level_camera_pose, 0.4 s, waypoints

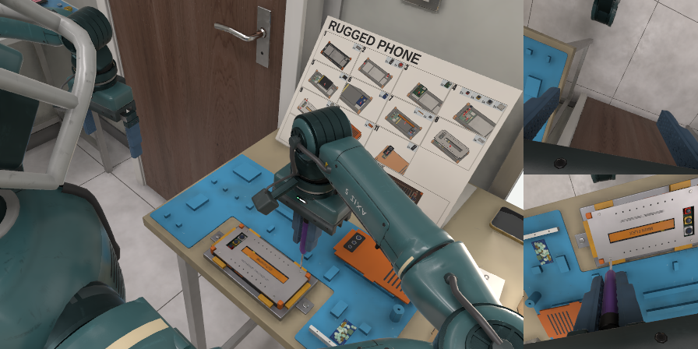R 86 542 439, 0 100 0, -74 0 68, 14. L -262 513 644, -1 100 1, -84 -1 54, 110. Base. Camera 1495, 2 68 73, 100 -3 0
R522636360500600500426500568014 L434628411499600501416499554110 B500500500

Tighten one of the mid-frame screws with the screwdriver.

R522637360500600500422500563000
